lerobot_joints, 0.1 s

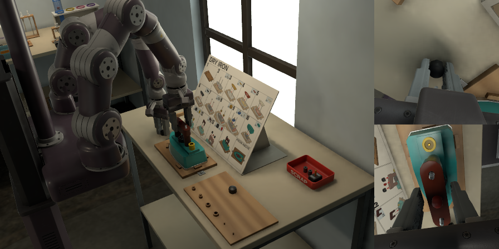R joints -26 13 30 105 0 32 -64, 369 -39 955, 0 0 -100, -100 -1 0, 44. L joints -7 26 40 104 0 10 39, 369 150 835, 0 0 -100, 53 -85 0, 24. Torso joints 718. Base. Camera -113 -1151 1664, 36 79 -51, 88 -46 -10
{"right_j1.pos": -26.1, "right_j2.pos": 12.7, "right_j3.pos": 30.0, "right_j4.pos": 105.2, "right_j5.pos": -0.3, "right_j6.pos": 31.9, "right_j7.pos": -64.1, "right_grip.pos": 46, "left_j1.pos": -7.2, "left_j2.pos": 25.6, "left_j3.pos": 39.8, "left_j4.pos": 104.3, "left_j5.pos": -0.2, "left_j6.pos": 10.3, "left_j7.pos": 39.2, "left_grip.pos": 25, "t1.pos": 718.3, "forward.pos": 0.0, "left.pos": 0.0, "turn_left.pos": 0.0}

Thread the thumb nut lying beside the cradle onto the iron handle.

{"right_j1.pos": -26.1, "right_j2.pos": 12.2, "right_j3.pos": 29.7, "right_j4.pos": 105.4, "right_j5.pos": -0.3, "right_j6.pos": 32.6, "right_j7.pos": -64.0, "right_grip.pos": 46, "left_j1.pos": -7.1, "left_j2.pos": 25.2, "left_j3.pos": 39.7, "left_j4.pos": 104.5, "left_j5.pos": -0.2, "left_j6.pos": 10.6, "left_j7.pos": 39.0, "left_grip.pos": 0, "t1.pos": 718.4, "forward.pos": 0.1, "left.pos": 0.0, "turn_left.pos": 0.0}
